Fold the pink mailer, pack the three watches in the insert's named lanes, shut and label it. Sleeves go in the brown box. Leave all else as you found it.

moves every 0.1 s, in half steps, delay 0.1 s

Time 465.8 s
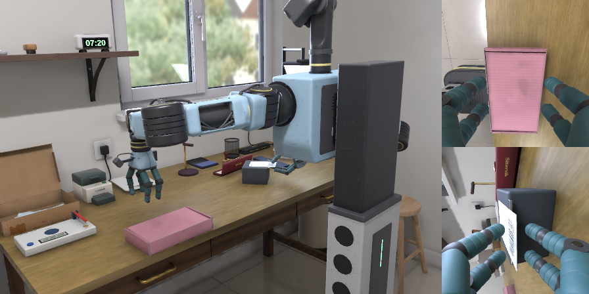C514 R557623669407530519530595494020t519482631i519518631m481518631r481482631e658581607 L441601532500600500432500573066t519541631i519459631m481458631r481541631e471536462

Rt500505500i500496500m500496500r500505500
Rt500505500i500496500m500496500r500505500
Rt500505500i500496500m500496500
Rt500505500i500496500m500496500r500505500
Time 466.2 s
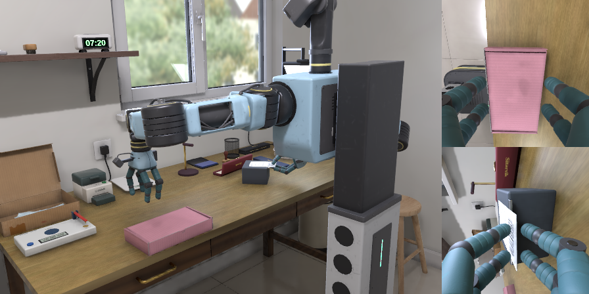C514 R557623669407530519530595494008t519489631i519513631m481513631r481488631e658581606 L441601532500600500432500573066t519541631i519459631m481458631r481541631e471536462

Rt500505500i500496500m500496500r500505500
Rt500505500i500496500m500496500
Rt500504500i500496500m500496500r500505500
Rt500500499i500496500m500496500r500504500
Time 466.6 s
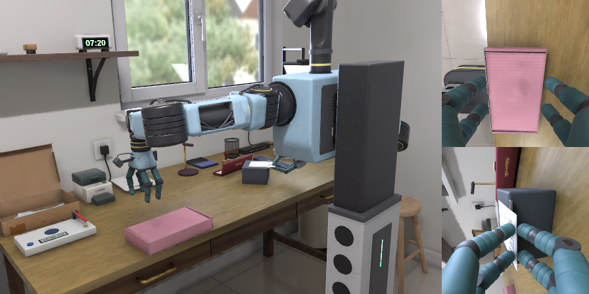C514 R557623669407530519530595494000t519493632i519509631m481509631r481492631e658581606 L441601532500600500432500573066t519541631i519459631m481458631r481541631e471536462

Rt500499499i500496500m500495500
Rt500504499i500497499m500497499r500503499
Rt500509497i500492496m500492496r500510495
Rt500513495i500487493m500487492r500516491
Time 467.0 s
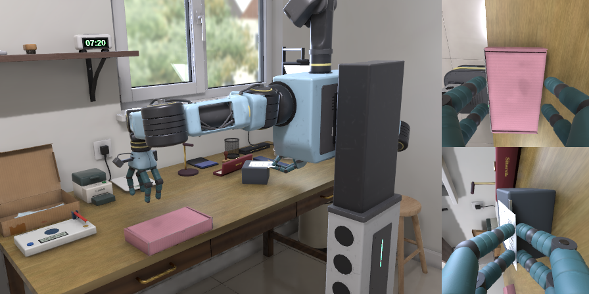C514 R557623669407530519530595494000t519493631i519508631m481508631r481493632e658581606 L441601532500600500432500573066t519541631i519459631m481458631r481541631e470536462

Ri500485492m500485492r500517491
R501500499r500515492
hold
hold
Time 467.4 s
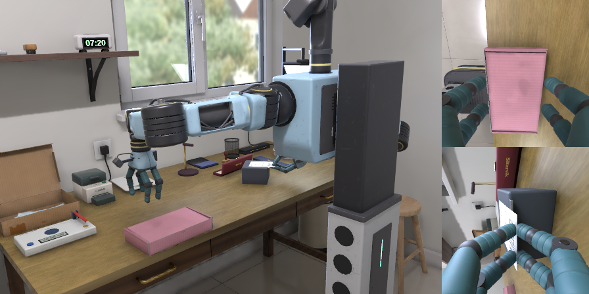C514 R557623669407530520530595494000t519495631i519507631m481507631r481495630e658581606 L441601532500600500432500573066t519541631i519459631m481458631r481541631e470536462

R506494498
R510488496
R516484497
R522480494
R529476493
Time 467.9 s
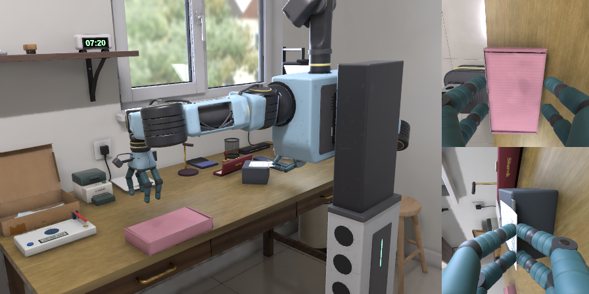C514 R557622669407530519530595494000t519495631i519507631m481507630r481495631e659580606 L441602532500600500432500573066t519541631i519459631m481458631r481541631e471536462

R530474492
R529472493
R529472496
R530470495
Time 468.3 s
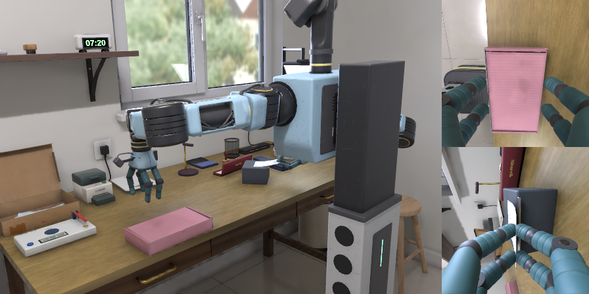C514 R562618668407531519530595494000t519495631i519507630m481506630r481495630e664576604 L441601532500600500432500573066t519541631i519459631m481458631r481541631e470536462

R533470492
R542470490
R549470489
R556468488
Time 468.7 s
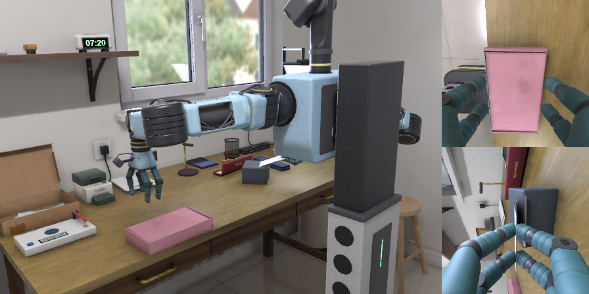C514 R567614667407531519530595494000t519495631i519507630m481506630r481495630e666573602 L441601532500600500432500573066t519541631i519459631m481458631r481541631e470536462

R556470488
R543478491
hold
hold
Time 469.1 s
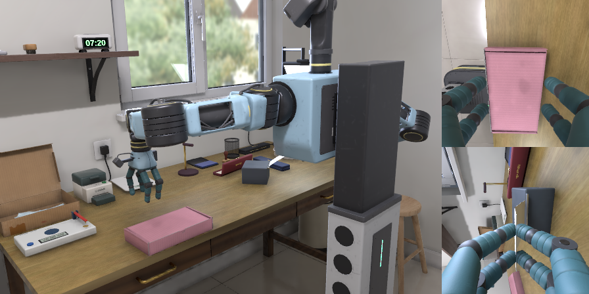C514 R576609665407531519530595494000t519495631i519507630m481506630r481495630e670569595 L441601532500600500432500573066t519541631i519459631m481458631r481541631e470536462

hold
hold
Lt500501500r500501500
Lt500504501i500496501m500496501r500504501
Lt500509502i500488502m500488502r500511502
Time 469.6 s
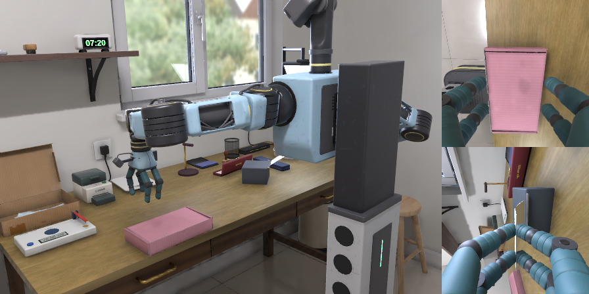C514 R576609665407530519530595494000t519495631i519507630m481506630r481495630e670570595 L441601532500600500432500573066t519541631i519459631m481458631r481541631e470536462

Lt500516501i500484501m500481501r500516502
Lt500520499i500479499m500480499r500521499
Lm500485498
Lt500509498
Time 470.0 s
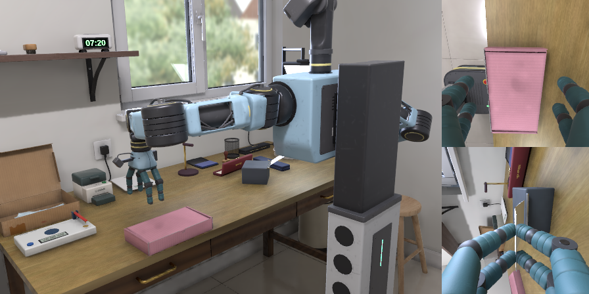C514 R576609665407530519530595494000t519495631i519507630m481506630r481495630e670570595 L441601532500600500432500573108t519563632i519438632m481438632r481561632e470536462

Rt500509495i500487493m500487493
Rt500508495i500488493m500488493r500513492 Lr500502500
R500496494500498500500t500509496i500487493m500487493 L501504499t500495500i500506500m500506500r500494500
R497482473500486497500t500509496 L500528497t500487500i500512500m500512500r500487500
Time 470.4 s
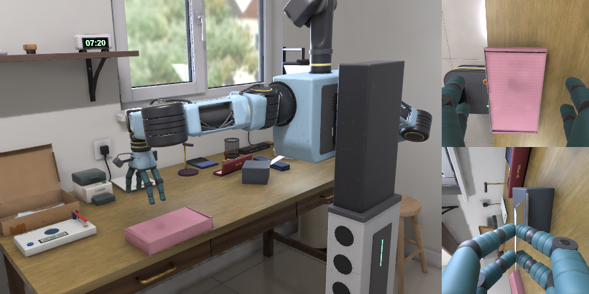C514 R576609665407530519530595494000t519495630i519507630m481507630r481495630e670570595 L441601532500600500432500573112t519566631i519434631m481434631r481566631e470536462

R492466446503474495500 L500552494500502500500t500487500m500512500r500488500
R478452418503466492500e515476492 L500548494t500488500i500510500m500511500r500489500
R462446400502462490500e507494483 L500530494t500488500i500510500m500511500r500489500
R443450393502460490500e496510493 Lt500488500i500511500m500511500r500489500
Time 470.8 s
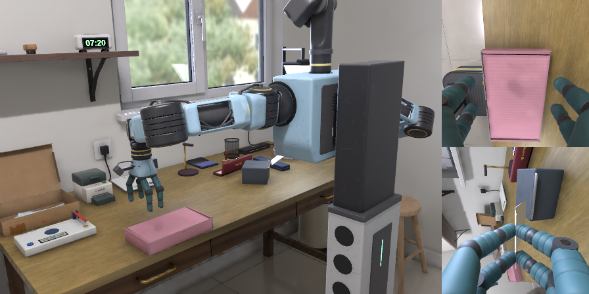C514 R574603656406533507533594499000t519495631i519507630m481506630r481495630e672566595 L441608531500600500432500574087t519550631i519447632m481447631r481552631e470537462

R426458395504458489500e491508524 Lt500488500i500510500m500511500r500489500
R408470402505458490500e488496564 Lt500488500i500510500m500511500r500489500
R395480409502458490500 Lt500488500i500511500m500511500r500489500
R388486412502458490500 Lt500488500i500511500m500511500r500488500
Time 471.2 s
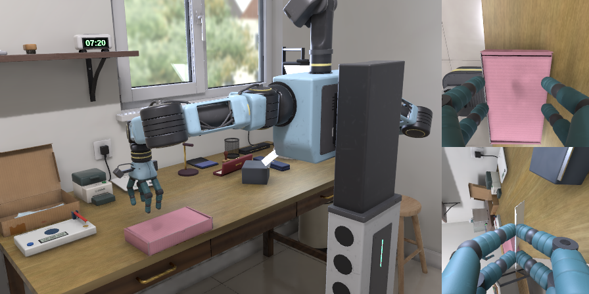C514 R559597637410540484538592510000t519495631i519507630m481506630r481495630e671566602 L441609531500600500432500574057t519533631i519460632m481462631r481538631e470537462

R385490415502458490500 Lt500490500i500511500m500512500r500488500
R393494421502462490500e426472640 Lt500495500i500512500m500512500r500489500
R401496427505464490500e412518602 Lt500496500i500511500m500506500r500494500
R402496429505466490500e395566566 Lt500498500i500506499m500506499r500495499
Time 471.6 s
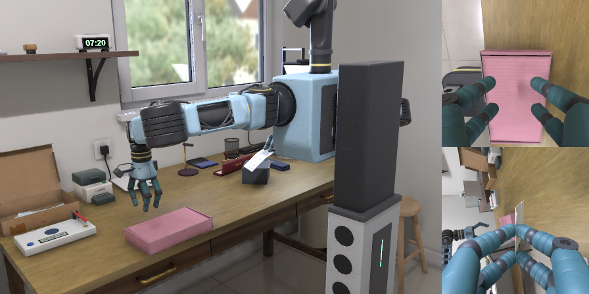C514 R541596624417544465540590520000t519495631i519507630m481506630r481495630e660563624 L441609531500600500432500574035t519524631i519473632m481474632r481526632e470537462

R394496423505462490500 Lt500497500i500504499m500504499r500496499
R388496415504460489500 Lt500499500m500503500r500498500
R385500409505458488500e338576537 Li500501500m500501500r500499500
R387504405505466490500 Lt500501500
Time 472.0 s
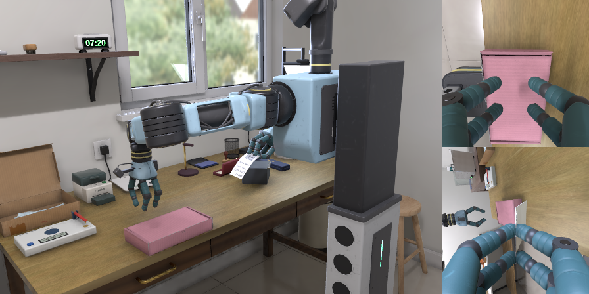C514 R526596613427549452540587528000t519495631i519507630m481506630r481495630e645574629 L441609531500600500432500574030t519522631i519476631m481477631r481523631e470537462

R391508401505474493500
R396510400
R399514397
R401516398
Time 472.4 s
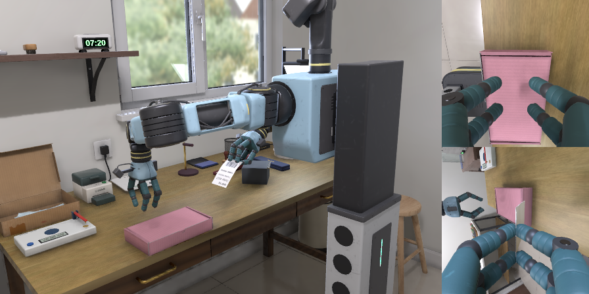C514 R509598597437552443539585535000t519495631i519507630m481506630r481495630e621583631 L441609531500600500432500574030t519523631i519477631m481477631r481523631e470537462

R401518398t500510495i500486493m500486493r500513494 L503498500
R401518398
R400518396
R402516395
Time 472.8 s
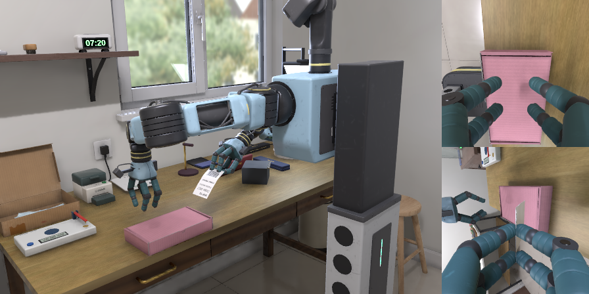C514 R490601579437552443539585535000t519495630i519507630m481506630r481495630e599589624 L441609531500600500432500574030t519523631i519477631m481477631r481523631e470537462

R403518396
R406516399
R408516402e402492426
R417514413e414488430
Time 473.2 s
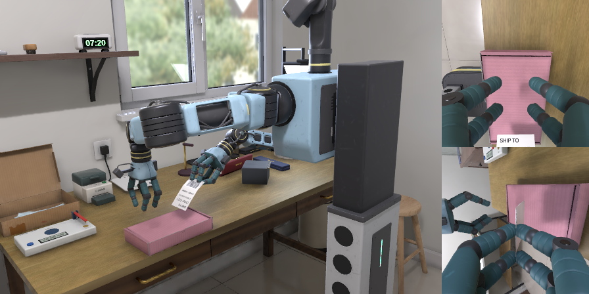C514 R476604565437552443539585535000t519495630i519507630m481506630r481495630e586589617 L441609531500600500432500574030t519523631i519477631m481477631r481523631e470537462

R428514422e425484436
R451508445e446486454
R474504467
hold
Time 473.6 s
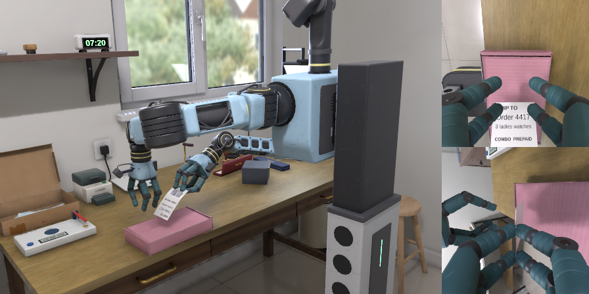C514 R465606553437553443539585536000t519495630i519507630m481506630r481495630e573587607 L441609531500600500432500574030t519523631i519477631m481477631r481523631e470537462

hold
hold
hold
R503514500
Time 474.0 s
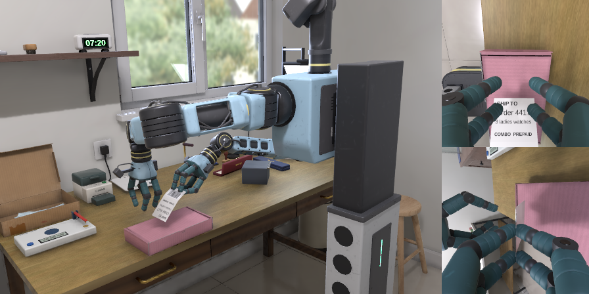C514 R464606552437553443539585536000t519495630i519507630m481506630r481495630e572587605 L441609531500600500432500574030t519523631i519477631m481477631r481523631e470537462

R505528503
R507540505
R508542506 L504500502
R512542508 L511504509
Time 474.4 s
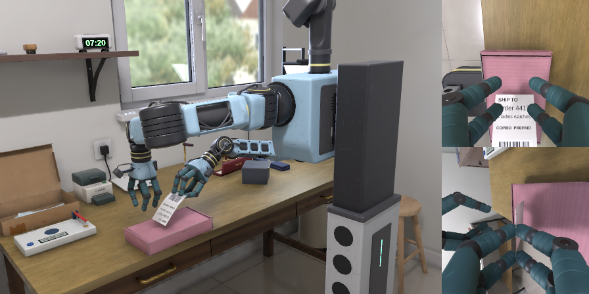C514 R464611552437552443539585536000t519495630i519507630m481506630r481495630e573587605 L441609531500600500432500574030t519523631i519477631m481477631r481523631e470537462

R516540512 L522510518
R520540517 L532516527
R522538518 L539520532
R519536515 L542522535
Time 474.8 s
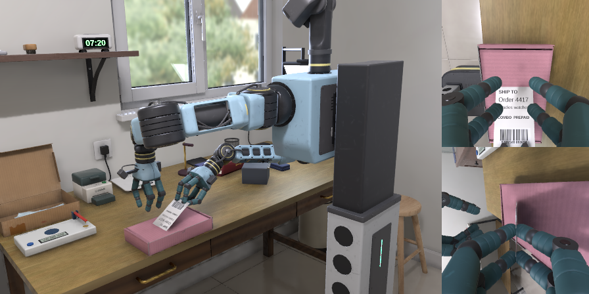C514 R467617554437552443539585536000t519495630i519507630m481506630r481495630e575589605 L444611534500600500432500574030t519523631i519477631m481477631r481523631e469537464

R516536512 L543524537
R514536509 L543526537
R512534508 L542530535
R508524506 L538536531e480500531
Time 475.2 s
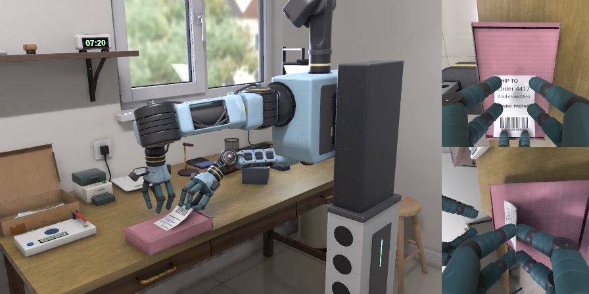C514 R469624557437552443539585536000t519495630i519507630m481506630r481495630e578591606 L450615540500600499432500574030t519523631i519477631m481477631r481523631e466538468

L532542527e481500533
L526544520
L518546514
R503498500 L511538506
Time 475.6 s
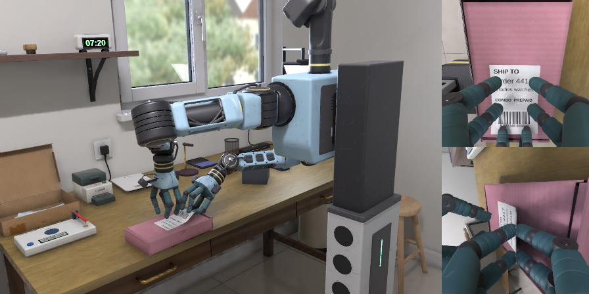C514 R469626557437552443539585536000t519495630i519507630m481506630r481495630e579591605 L455622544500600499432500574030t519523631i519477631m481477631r481523631e463538473

L507532502
L504524502
L504518502
L503514500
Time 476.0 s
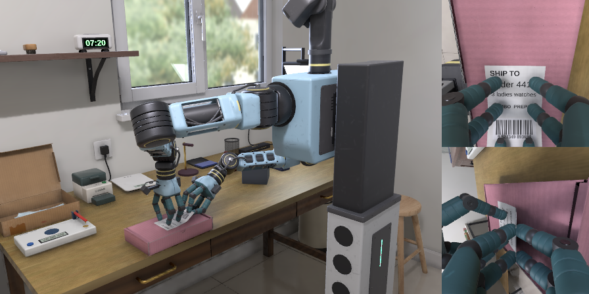C514 R469626557437553443539585536000t519495630i519507630m481506630r481495630e579591606 L456628545500600499432500574030t519523631i519477631m481477631r481523631e462539477

L503512500
L501510499
hold
Lr500501501
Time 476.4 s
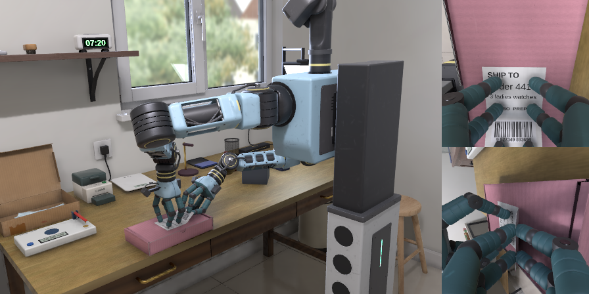C514 R469626557437553443539585536000t519495630i519507630m481506630r481495630e579591605 L456629545500600500432500574030t519523631i519477631m481477631r481522630e462539477

hold
Lr500502501
hold
Rt500505498i500493497m500493497r500507497
Rt500499500i500499500m500499500r500500499 Lr500503502
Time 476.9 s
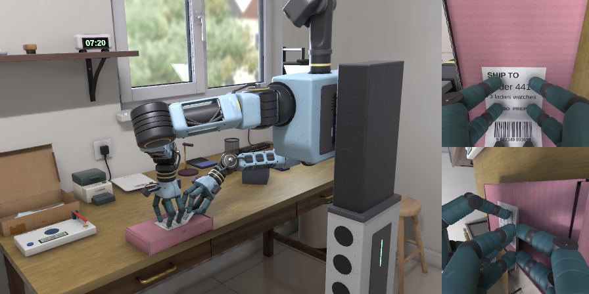C514 R469626557437553443539585536000t519495630i519507630m481507630r481495630e579591605 L456629545500600501432499574030t519523631i519477631m481477631r481522630e462540477

Rt500498500i500502500m500502500r500498500
Rt500496500i500504500m500504500r500496500
Rt500488500i500511500m500511500r500490500
Rt500489500i500513500m500512500r500490500
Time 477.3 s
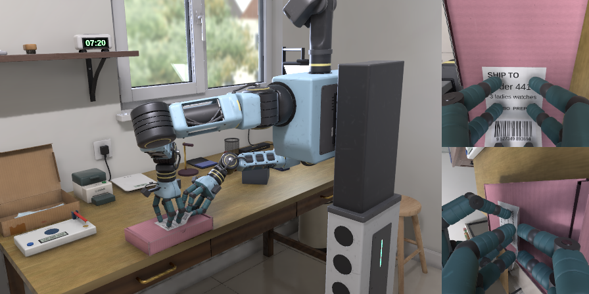C514 R469626557437553443539585536002t519492631i519510631m481510631r481492630e579591605 L456629545500600501432499574030t519523631i519477631m481477631r481522631e462540477

Ri500513500r500492501
Ri500510500m500508500 Lt500501501r500504502
Ri500508500
Rm500504500
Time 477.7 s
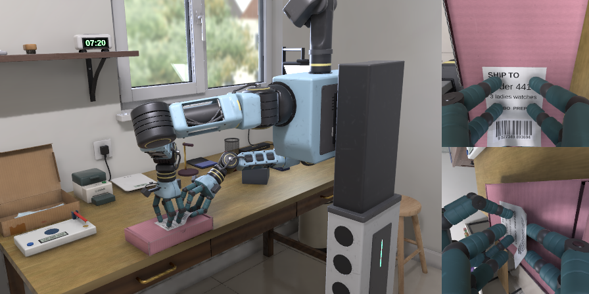C514 R469625557437553443538585536022t519482631i519520630m481520630r481483631e578591605 L456629545500600501432499574030t519523631i519477631m481477631r481522631e462540477

Rm500504501r500499500 Lr500504501
Rm500503501
Ri500505501
hold
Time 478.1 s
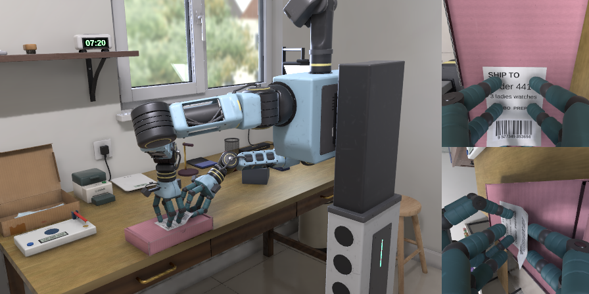C514 R469625557437553443539585536023t519482631i519521630m481521631r481482631e578591605 L456629545499600501432499574030t519523631i519477631m481477631r481523631e462540477

Ri500504501
R508504506m500501500
R512504511i500503501
R518502514 Lt500500499
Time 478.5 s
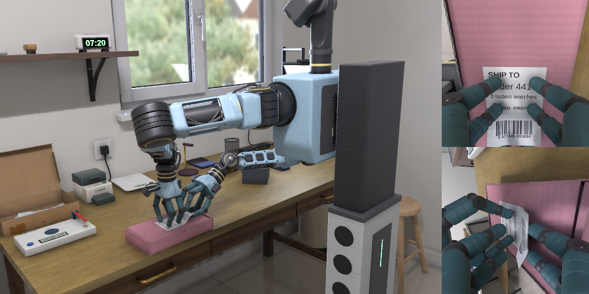C514 R470625557437553443538585536024t519482631i519522631m481521631r481482631e579591606 L456629545499600501433499574030t518523631i519477631m481477631r481523631e462540477

R520500517i500502500m500501500 Lr500505501
R523498520i500502500m500501501
R522496518i500502500 Lr500505501
R527488521m500500501
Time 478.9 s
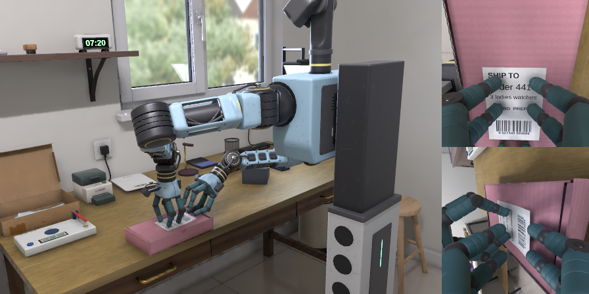C514 R472625560437553443539585536023t519482631i519522631m481521631r481482631e581592608 L456629545500600501432499574030t518523631i519477631m481477631r481523631e462540477

R536476532i500501500m500498500 Lt500500501
R547462541i500498500m500497499
R557452549i500496500m500497499e554500540 L501502499t500499500i500504499m500504499r500498500
R561446550i500495500e557498543 L501490499t500495499i500510498m500509498r500491498
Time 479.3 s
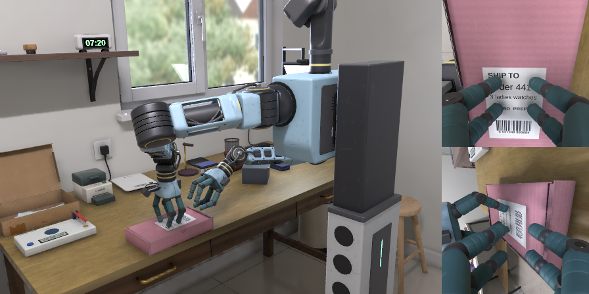C514 R478621565436553444539585536024t519482631i519522631m481520631r481482631e587592612 L456629545500600501432499574030t518523631i519477631m481477631r481523631e462540477

R562442552e557494543 L503476500t500494498i500510497m500510497r500490497
R559444549 L514464509t500496499i500505498m500505498r500494498
R553444544 L526462520t500504501i500493501m500494501r500506501
R543454537 L538472531m500492502
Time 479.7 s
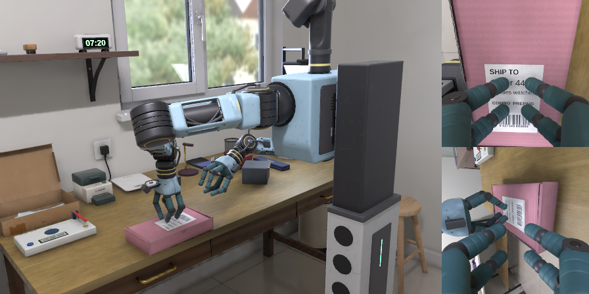C514 R487612573436553444539585536020t519482631i519518631m481519631r481482631e596592619 L456626546500600500432500574017t518518629i519485629m481485629r481515629e462539476

R534464529 L543484537i500493502r500507502
R522478518 L542500538
L535514530
L524522518
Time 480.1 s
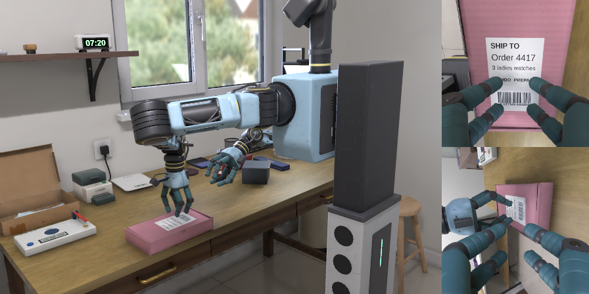C514 R492607578436553443539585536020t519482631i519518631m481518631r481482631e601590624 L463623551500600500432500574029t518523631i519478631m481478631r481522631e460539480

L515526508
L505522503
L504518502
L503516500
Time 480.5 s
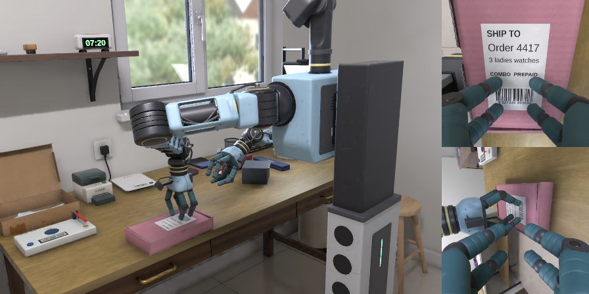C514 R492606578437553443539585536020t519482631i519518631m481518631r481482631e602590624 L465627553500600500432500574030t518523631i519477631m481477631r481523631e459540484

L503514500
hold
hold
hold
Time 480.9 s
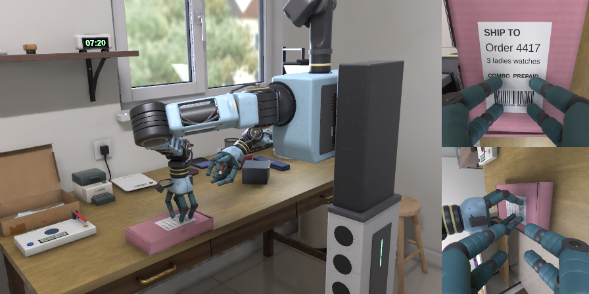C514 R493606578437553443539585536020t519482631i519518631m481518631r481482631e602590624 L465629553500600500432500574029t518523631i519477631m481477631r481522630e459541485

Lr500501501
Lr500502501
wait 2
Lt500500501
Lr500503501
hold
Lr500503501
R501500501
R504498504t500494500i500507500m500506500r500494500 L501502499
R513494515t500482500i500519500m500518500r500482500 L503486497
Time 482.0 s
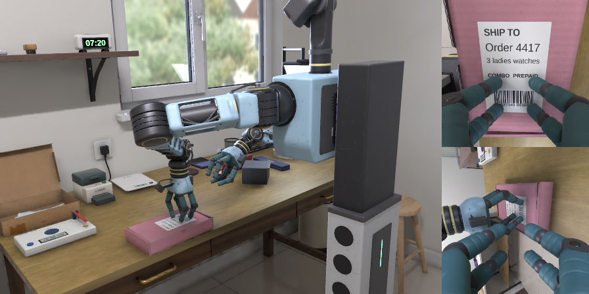C514 R493606578437553443539585536020t519482631i519518631m481519631r481482631e602590624 L465629553499600500432499574029t519523631i519477631m481477631r481522631e459541485

R527488530t500471500i500530500m500529500r500471500 L501468499t500501500r500503501
R540482545t500464500i500537500m500537500r500463500 L503450500r500501500
R552476556t500470501i500532500m500531501r500468500 L504438502t500506500i500494501m500494501r500505500e502480487
R556474560t500482500i500523499m500523499r500477499 L510434515t500517499i500482500m500482500r500516499e497474503
